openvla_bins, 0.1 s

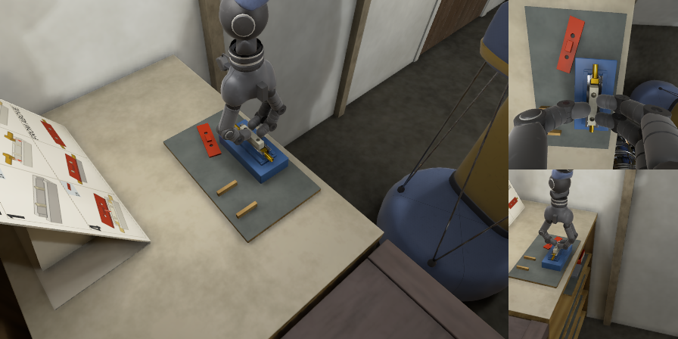R -5 -76 751, 4 63 77, 79 -50 37, 6, tips 0 -15 159, 15 14 160, -15 14 160. Base. Camera 1422, -2 -61 -79

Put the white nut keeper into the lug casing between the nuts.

128 128 129 129 128 128 0 128 128 128 128 128 128 128 128 128 128 128 128
